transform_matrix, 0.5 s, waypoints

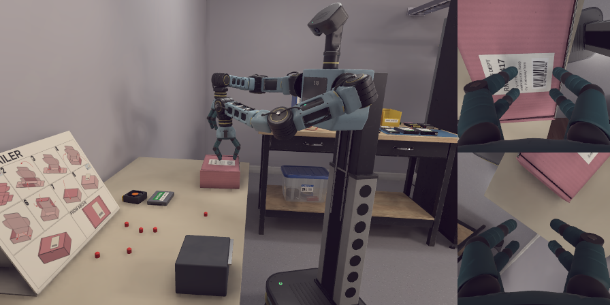R 445 -300 201, 0 0 -100, 93 38 0, 46, tips 18 -31 131, 19 31 131, -19 31 131, -19 -31 131. L 448 -102 104, -7 2 -100, -97 24 7, 48, tips 18 34 131, 19 -30 131, -19 -30 131, -19 33 131. Base. Camera 736 1171 464, -22 -94 -25, -98 22 3
right matrix: -0.378 0.926 -0.001 0.445 0.926 0.378 0.002 -0.300 0.002 -0.001 -1.000 0.201; gripper: 0.046; thumb: 0.018 -0.031 0.131; index: 0.019 0.031 0.131; middle: -0.019 0.031 0.131; ring: -0.019 -0.031 0.131
left matrix: -0.239 -0.968 -0.071 0.448 -0.971 0.238 0.015 -0.102 0.002 0.072 -0.997 0.104; gripper: 0.048; thumb: 0.018 0.034 0.131; index: 0.019 -0.030 0.131; middle: -0.019 -0.030 0.131; ring: -0.019 0.033 0.131
base: 0.000 0.000 0.000

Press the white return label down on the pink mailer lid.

right matrix: -0.370 0.929 0.002 0.444 0.929 0.370 0.003 -0.299 0.002 0.003 -1.000 0.202; gripper: 0.045; index: 0.019 0.031 0.132
left matrix: -0.238 -0.971 0.031 0.481 -0.971 0.238 -0.012 -0.110 0.004 -0.033 -0.999 0.087; gripper: 0.041; thumb: 0.018 0.033 0.131; index: 0.019 -0.034 0.131; middle: -0.019 -0.034 0.130; ring: -0.019 0.035 0.131
